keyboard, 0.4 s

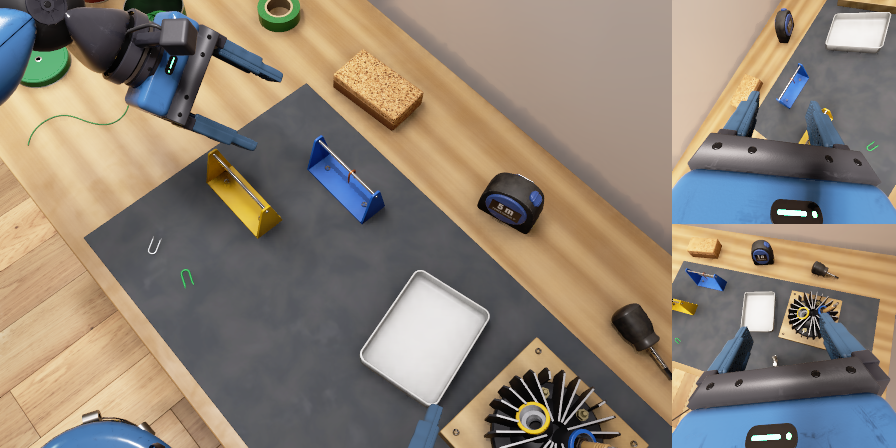R 128 536 59, 33 70 63, 90 -5 -42, 94. L -80 568 410, 75 66 1, -35 42 -84, 66. Camera 1557, 1 90 43, 100 -1 0

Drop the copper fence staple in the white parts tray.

L> d44 f42 w7 i3 e16 j4 x12
